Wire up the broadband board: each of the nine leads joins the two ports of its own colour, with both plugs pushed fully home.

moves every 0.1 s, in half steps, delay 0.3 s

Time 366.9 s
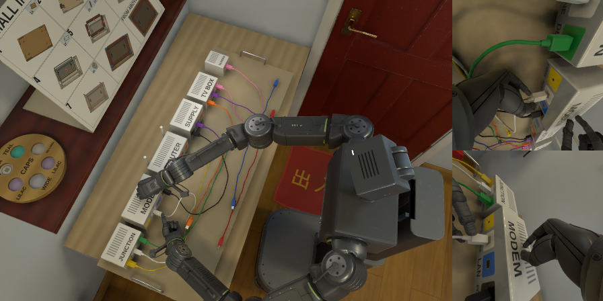C565 R431818354465593510418474449000t511531602i513550605m505537562r492534555l482533550e531771395 L446832338465501594497400499008t512475604i513446605m506464558r491465551l482467547e520793253

L498502504m500500502l500500501
L498504506m500500502r500499501l500500501
L498504506l500500501
Lm500499502r500499501
Rt511470503
Lm500500501
hold
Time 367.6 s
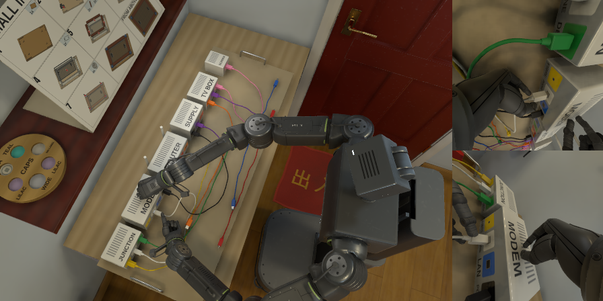C565 R431818354465593510418474449000t511532603i513550605m505537562r492534555l482533550e531771395 L446833338465501594497400499008t512475604i513446605m505464561r492467555l482467549e520793254

Rt511469503
Lt500496500i500504500
R504528504 L500500502
R504530506 L502502502t501496500i501505500
Lt501496500i501505500
R504530506t511468502 L500502502t500496500i500505500
Lt500496500i500505500
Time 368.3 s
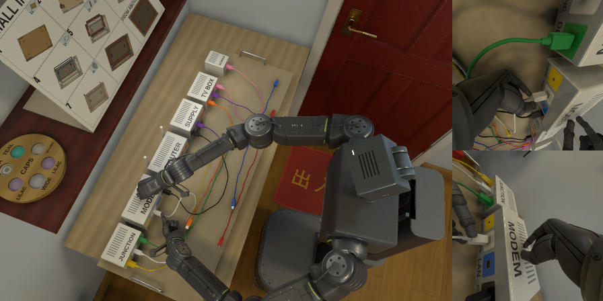C565 R431818354465593510418474449000t510532603i513550605m505537562r492534555l482533550e531771395 L446833338465501594497400499003t512472604i513449605m505464563r492466555l482467550e520793254

Lt500499499i500503499
Lt501493498i501508497m500500498r500500499l501500499
L498498502t502487495i503513494m500500497r500500497l501500498
R504528506t512469504 L494496502t502484494i503515493
Rt512470504 L490492503t502483494i503517493m500500497l500500498
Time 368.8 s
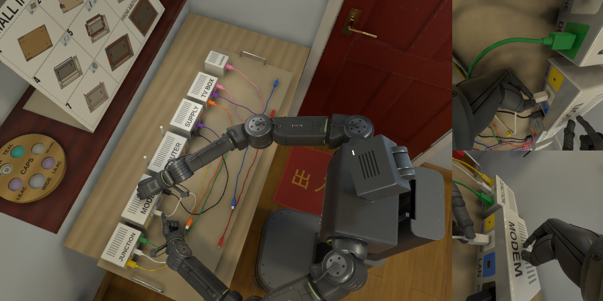C565 R431818354465593511418474449000t510531602i513550605m505537562r492534555l482533550e531772395 L447833338465501594497400499000t512470604i513452606m505464563r492466555l482467550e520794254

R504530506 L486492503t502483493i502517492m500500497r500500498l500500498
Rt513471504 L484492505r500500498
R502532506 L484494507i503518492m500500497r500500498l501500498
R502534506 L481494509r500500498
R502536506t514471504 L479496511
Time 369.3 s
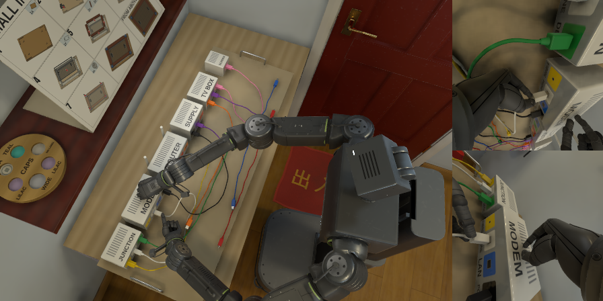C565 R431818354464593511418474449000t510532602i513550605m505537562r492534555l482533550e531772394 L446832338465501594496400500000t512467604i514453605m505464558r492466552l482467547e520793254

Rt514471505 L475496514i502519492m500500498r500500498l500500498
R500536506t515471505 L473496514
Rt517471505 L473496516
Lm500499498r500499499l500499499
Rt518469504 L481496515
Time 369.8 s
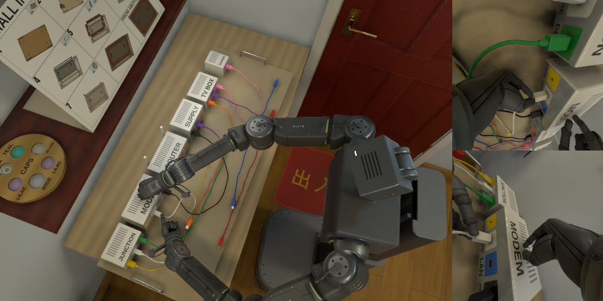C565 R432819354464593511418474449000t508534601i513550605m505537562r492534555l482533550e531772394 L445832338465502594496400500000t512466603i513452605m505463555r492467549l482466544e519793256

R498534506t518469504 L490496509
R498532506 L496498506
Rt519468504 L496498506r500499499l500499500
Rt519468503
L494498506
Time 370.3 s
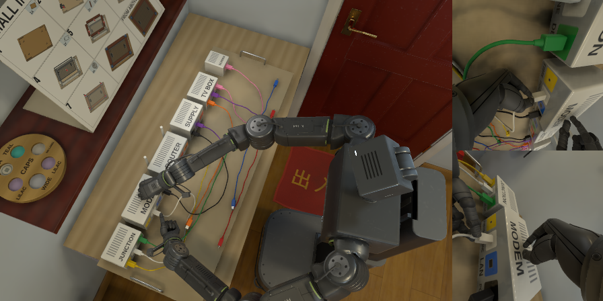C565 R432819354464593511418474449000t508534602i513550605m505537562r492534555l482533550e531772394 L445832338465502594496400500000t512465603i513451606m505462553r492466548l482466543e519793256

Rt518468503
Lr499499500
Lt502486494
R502524504 L496498504t502490496i503515494m500500502r500500501l500501501
R502512504 L498500502t501502500i501504498m500502503r500500503l501501503
R504494502 Lt500511501i499494499m500501505r500501506l500501504
R508478498 L500498500t500512501i499491500m500500508r500501504l501502505
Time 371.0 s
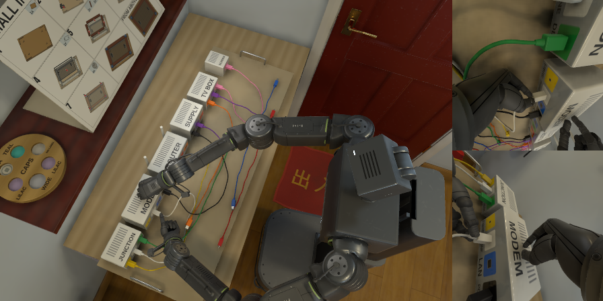C565 R432818354464593511418474449000t510533602i513550605m505537562r492534555l482533550e531772395 L445832338465501594496400500000t512466603i513451606m505462553r491464547l482465543e519793255

R512464495t513473502 L503490484t501512501i499490500
R516454495494500500500 L506482464t500505500i499493500r500500502
R522446495490500503500t502493499e506480538 L510476457496506508500i500498500l500500502
R530446496484500505500t490517500e509486548 L508474467493512518500i500501500r500500502l500500501
R539456514480498505500t488523499e520496567 L507474480490520527500
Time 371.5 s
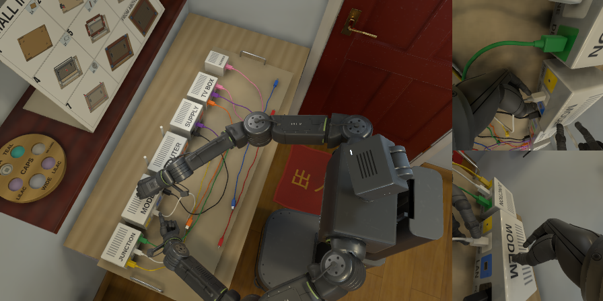C565 R432815354466593510417475450024t524507606i513550605m505537562r492534555l482533550e531770398 L444832337465501594496400500013t513479604i513443605m506463562r492466553l482467549e520793252

R546468535478498505500t490521498e529504582 L503474490486524533500
R551476555478498505500 L502474494484526537500
R552484565482498503500 L504472496484528539500
R550488571486498503500 L506470498484528539500
R546492571488498503500 L506470500484528539500
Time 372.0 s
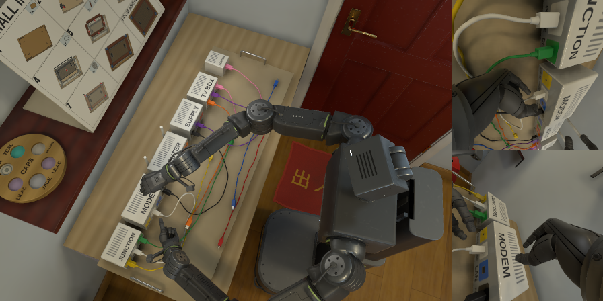C565 R438805355462593499418467453005t514525605i513550605m505537562r492534555l482533550e536768413 L446827331475502597512401505014t512479604i513443605m506463562r492466555l482467550e521790248

R544492574490500503500 L508472506484528539500
R542496574490500501500 L511474509484528539500
R543496576490500501500 L513476515484528537500
R543496576492498500500 L517478521484528537500
R543498576492498502500 L520480527484528539500
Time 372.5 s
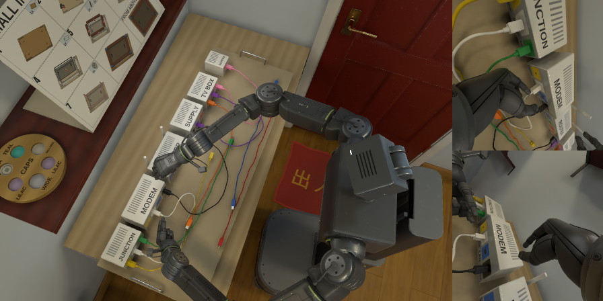C565 R447803369460591490420460456003t513528604i513550605m505537562r492534555l482533550e546770429 L447821331494509599541409511014t512479604i513443605m506463562r492466555l482467550e521788246

R542498574 L522482531484528539500e490488507
R542498574492500500500 L526484537484528539500
R542498574494500500500 L528488540484528537500
R542498572494500500500e553480543 L533490548484528537500
R542498572494500502500 L533492552484528539500
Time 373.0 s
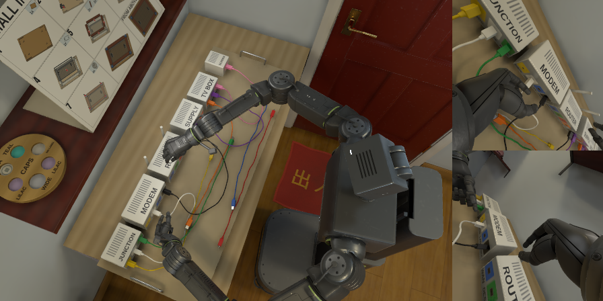C565 R456802385459590485421457457003t513528604i513550605m505537562r492534555l482533550e557769441 L451817336510521597566426510014t512479604i513443605m506463562r492466555l482467550e520786246

R542498572494500502500 L537494558484528539500
R540498572494500500500 L540498562484528539500
R538498566 L544498568484528539500
R535498558496500500500 L546500571484528539500
R531498550 L551502577484528537500
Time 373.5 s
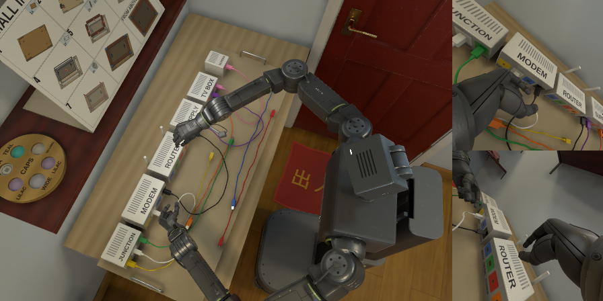C565 R464802400458589481421454459003t513528604i513550605m505537562r492534555l482533550e569766449 L457817346521536591585447502014t512479604i513443605m506463562r492466555l482467550e518786250

R527500545 L553506581484528537500
R522500537 L557508585484528537500e485508555
R518500529 L559510591484528539500e488510561
R513498517 L564510594484528539500e488512569
L566512598486526539500e492516575
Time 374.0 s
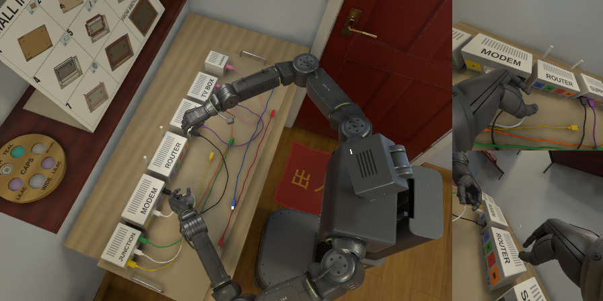C565 R470802412458588479421453460003t513528604i513550605m505537562r492534555l482533550e578766453 L467818362526553581595472488014t512479604i513443605m506463562r492466555l482467550e515788259

R504498502 L562514593488524533500
L557514583490518527500
L548512569493512516500
L541510556
L528506536
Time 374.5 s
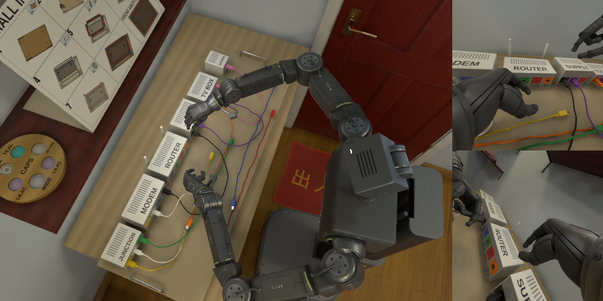C565 R472802415458588479421453460003t513528604i513550605m505537562r492534555l482533550e579766454 L480821381524568569596495471014t512479604i513443605m506463562r492466555l482467550e514791273

hold
L506500506
hold
hold
hold
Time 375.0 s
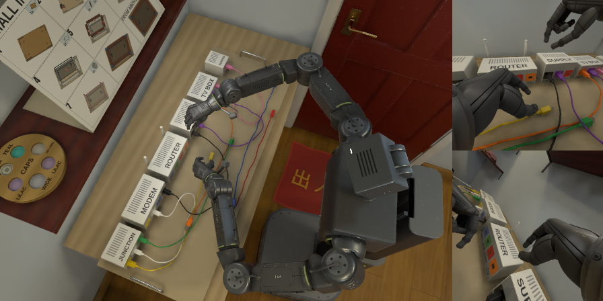C565 R472802415458588479421453460003t513528604i513550605m505537562r492534555l482533550e579766454 L486823391523571567595499468014t512479604i513443605m506463562r492466555l482467550e515794280

hold
L502498496
L504496494
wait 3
L502502498i500499500
L506514508500500502500t500499500i500501500
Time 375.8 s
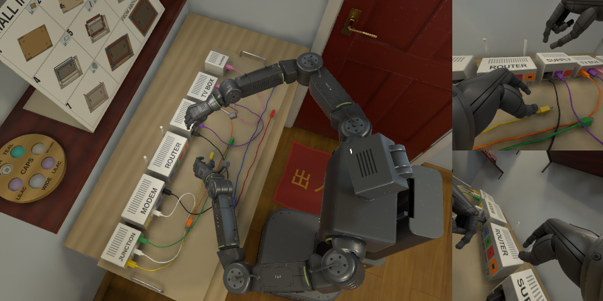C565 R472802415458588479421453460003t513528604i513550605m505537562r492534555l482533550e579766454 L486823390523571567595499468014t512479604i513443605m506463562r492466555l482467550e515794279

L511532519t501494499i501506499m500500499r500500499l500500499
L516548531500498502500t501500500i500501500m500501500r500501501l500500501
L518560537t500496499i500504499r500501500l500500499
L518560535500496502500t500502501i500498501m500500501r500500501l500500501e523528543
L516556531t500498500i500502500l501500500
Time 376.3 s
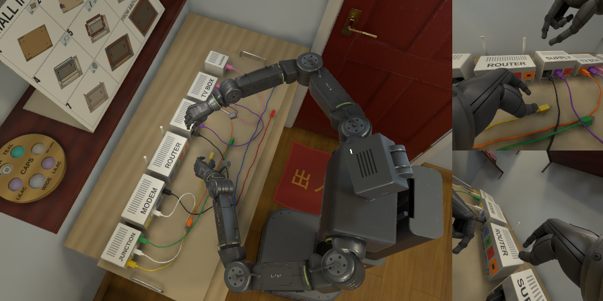C565 R472802415458588479421453460003t513528604i513550605m505537562r492534555l482533550e579766454 L487827393523571567595500468009t513476604i513446605m506463562r492466554l482467550e517796282

L511544523t500494499i501506499m500500498r500499498l500499499
L509534517t500501500i500499500m499500500r500500501l501500500
L507520510r500500501
Lt500505501i499495501m500500501l500500501
Lt500502501
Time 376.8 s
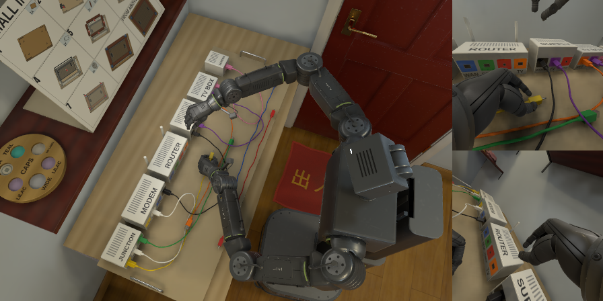C565 R472802415458588479421453460003t513528604i513550605m505537562r492534555l482533550e579766454 L490838400521571567595500470005t513474604i513448604m505464561r492466554l482467549e521801290

Lt500498500i500502500
Lt500494500i500505500
Li500505500
Lt500496500i500505500
Lt500496500i501505500
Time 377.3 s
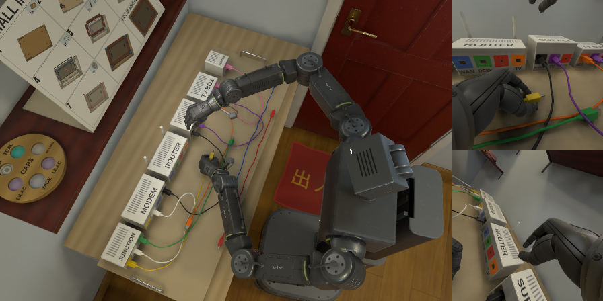C565 R472802415458588479421453460003t513528604i513550605m505537562r492534555l482533550e579766454 L490840401521571567595500470008t513475604i513446605m505464562r492466556l482467550e522802291

Lt500497499i501504499r500500499
Lt500492497i501508497m500500498r500500498l500500498
Lt501488496i502512495m500500497r500500497l501500498
Ll501500498
Lt501488496m500500497r500500498l501500498
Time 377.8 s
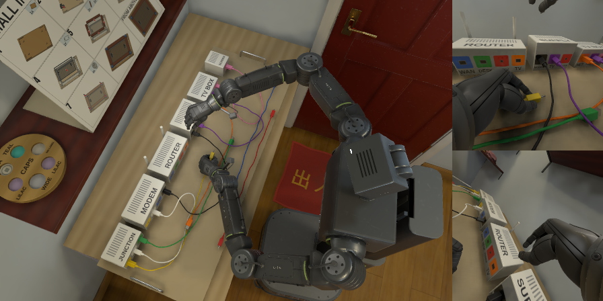C565 R472802415458588479421453460003t513528604i513550605m505537562r492534555l482533550e579766454 L490840401521571567595500470003t513473604i513450606m505464562r492466555l482467550e522802291

L500496496r500500498
L497492484m500500497r500500498l500500498
L492484472
L492474468502498498500t502488496m500500497r500500498l500500498
L494464472504494494500
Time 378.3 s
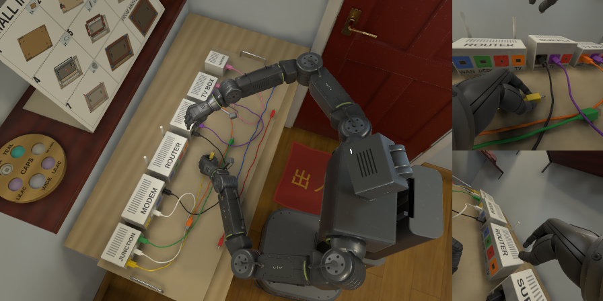C565 R472802415458588479421453460003t513528604i513550605m505537562r492534555l482533550e579766454 L490839400521571567595500470003t513472604i514450605m506463557r492466552l483467547e521802290

L497458480505484488500
L499452488507478484500m500499498r500499498l500499498
L502440492509472479500
L504430494511470477500e500500504
L504424496511472479500e496494506
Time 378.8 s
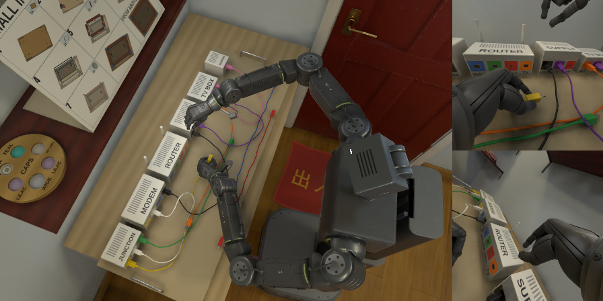C565 R472802415458588479421453460003t513528604i513550605m505537562r492534555l482533550e579766454 L489832396520568570597496477003t513472604i514450605m506463554r492466549l482467545e521802285

L502428496509476483500r499499499l500499499
L502448498
L502472498504492494500
hold
hold
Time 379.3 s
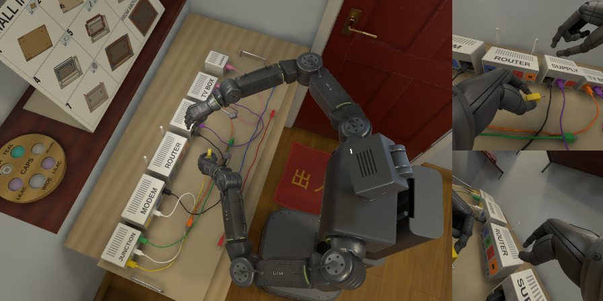C565 R472802415458588479421453460003t513528604i513550605m505537562r492534555l482533550e579766454 L489819395515561578598483494003t513472604i514450605m506462553r491465547l482465543e520801286

hold
R493498482 L492494474502496496500t502486495i502514495
R484498467 L479488451502490492500t503478491i503522490l500500501
R473498449 L465482420503482486500t504475489i504524488
R466496438e451494479 L456478400505476482500i504524488r500499500e496494428
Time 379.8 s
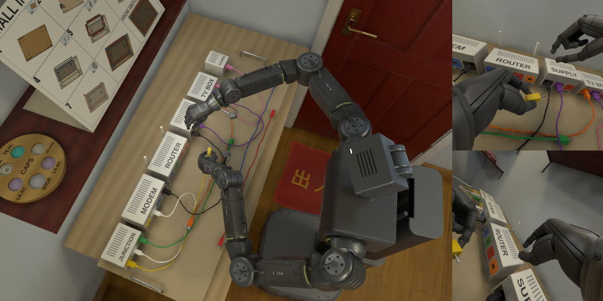C565 R472802415458588479421453460003t513528604i513550605m505537562r492534555l482533550e579766454 L488817395515560579598482496003t513472604i514450605m506462553r491465547l482465543e520801286

R460498428500498500500e440496473 L449478385507470478500i503524488e499492420
R455498420 L447478379509468475500l500500499e501490418
R451500415 L447482377508466473500e505490420
R451500413 L445484379508464471500e508488425
R449502413 L447488385508464469500e510488433
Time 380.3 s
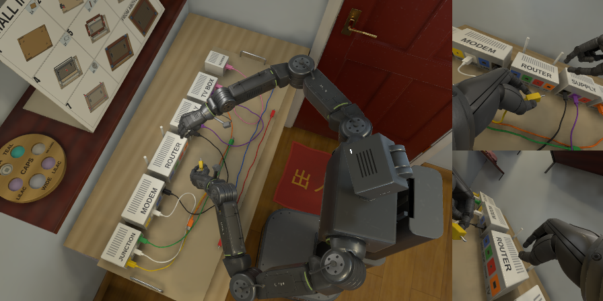C565 R464802403459588479421453460003t513528604i513550605m505537562r492534555l482533550e569765449 L479813375508556583594469511002t514471604i513451605m506462553r491464547l481465543e520800271

R451502413 L450492391508462469500e511488443
R451504413 L454498401508462469500e511490451
R451506413 L457502408508462471500
R449508413 L461508418508462471500
R449508415 L464514426508462471500
